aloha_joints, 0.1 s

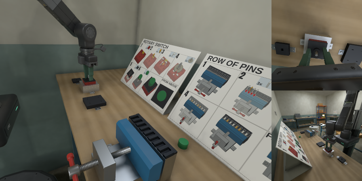R joints -25 36 98 0 46 6, 487 126 69, 0 0 -100, 33 -94 1, 34. Torso joints 484. Camera 372 -630 351, 43 80 -42, 90 -44 8
[-0.436, 0.637, 1.706, -0.008, 0.797, 0.107, 0.31, 0.484]

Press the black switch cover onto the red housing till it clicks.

[-0.436, 0.622, 1.702, -0.008, 0.816, 0.107, 0.31, 0.484]
